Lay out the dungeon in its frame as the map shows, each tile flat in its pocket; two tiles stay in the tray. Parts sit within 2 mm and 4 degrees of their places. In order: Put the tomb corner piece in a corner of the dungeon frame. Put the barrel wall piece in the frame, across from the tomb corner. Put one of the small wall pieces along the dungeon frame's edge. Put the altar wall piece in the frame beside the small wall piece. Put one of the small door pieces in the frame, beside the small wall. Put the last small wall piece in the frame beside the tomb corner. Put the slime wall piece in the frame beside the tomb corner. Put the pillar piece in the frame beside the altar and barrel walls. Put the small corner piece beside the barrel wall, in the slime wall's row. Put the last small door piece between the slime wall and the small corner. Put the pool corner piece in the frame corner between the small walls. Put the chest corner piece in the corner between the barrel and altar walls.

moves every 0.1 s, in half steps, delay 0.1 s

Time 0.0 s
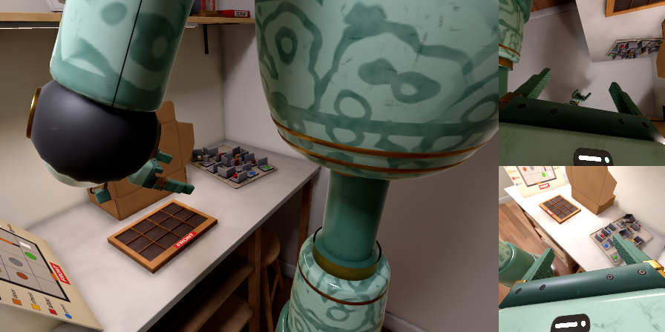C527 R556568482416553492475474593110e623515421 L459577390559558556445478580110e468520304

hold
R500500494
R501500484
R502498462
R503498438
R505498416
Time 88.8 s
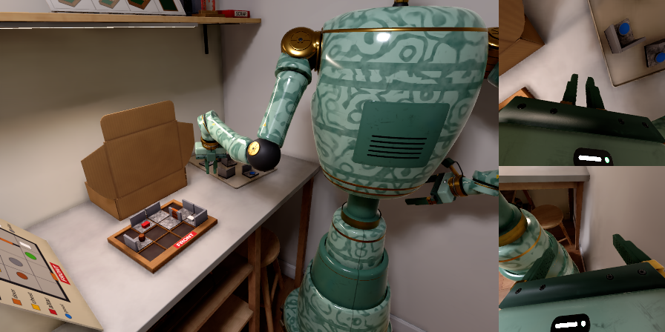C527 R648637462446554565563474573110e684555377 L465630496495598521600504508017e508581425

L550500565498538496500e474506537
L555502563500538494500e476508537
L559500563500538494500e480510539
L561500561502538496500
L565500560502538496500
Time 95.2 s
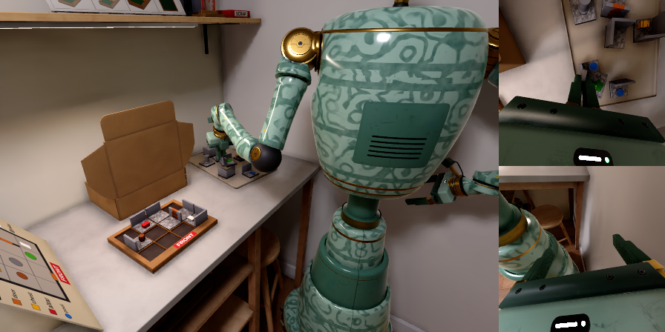C527 R648637462446554565563474573110e684555377 L469625512486594530591500542006e514588434

L468498456498462502500e520504493
L469500454498462500500
L471498452500462500500
L473498450500462500500
L475498451500462500500
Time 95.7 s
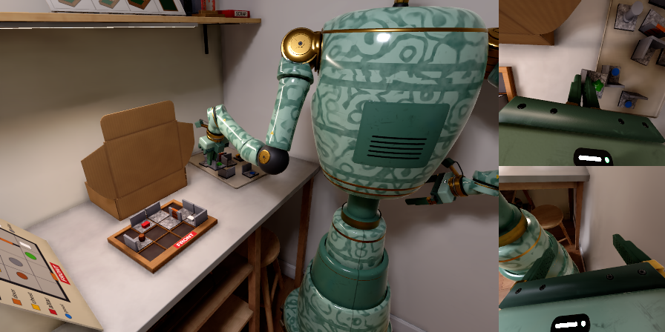C527 R648637463446554565563474573110e684555377 L461625501477594524573500568006e518589433

L477500449500462500500
L479500447500462500500
L481498445500462500500
L483498445498462500500
L485498443498462502500
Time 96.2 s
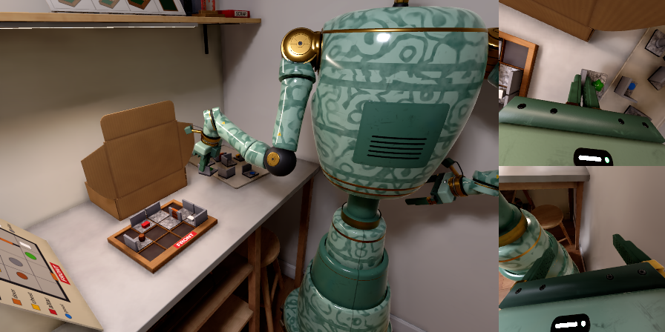C527 R648637462446554565563474573110e684555377 L455625487471594515545499589006e523589430

L487498441500462500500
L487498439500462500500
L489500437498460500500
L489500437498460500500e520504505
L491498437500462500500
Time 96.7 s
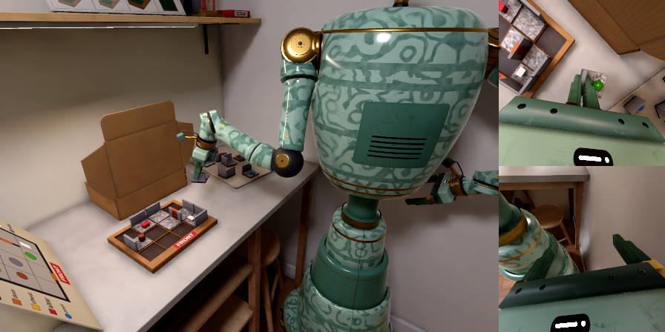C527 R648637462446554565563474573110e684555377 L452625471467594504511500599006e528589429

L494498436500462500500
L496498434500462502500
L498498432498462500500
L498498432498462500500
L498498432500462500500
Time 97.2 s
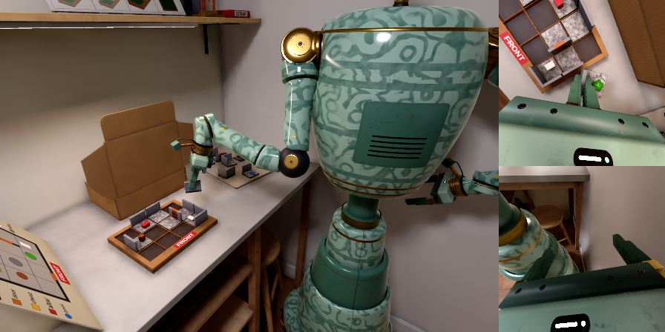C527 R648637462446554565563474573110e684555377 L450624454468594492476500597006e532589429

L500500432500462500500e505492482
L502500432500462500500e500486470
L502500430498462500500e501488476
L504502430498462500500e501490480
L504506434500462500500e501490482
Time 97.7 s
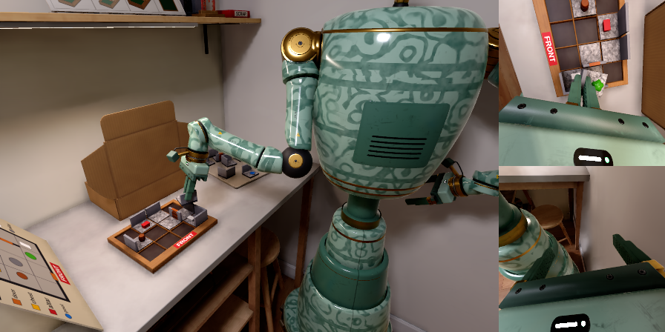C527 R648637462446554565563474573110e684555377 L450625434474595481441500581006e533587424

L503508442500462502500e498496492
L503508452500466502500
L502506468500474500500
L501502484500484500500
L500500494
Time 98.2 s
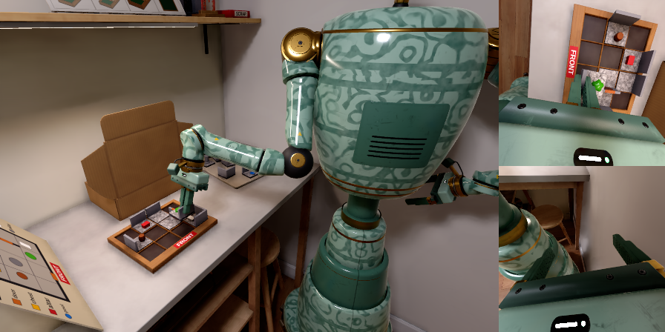C527 R648637462446554565563474573110e684555377 L451627421480595474420499560006e532586424

hold
hold
L500500500
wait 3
L502502496
L500508494498500500500
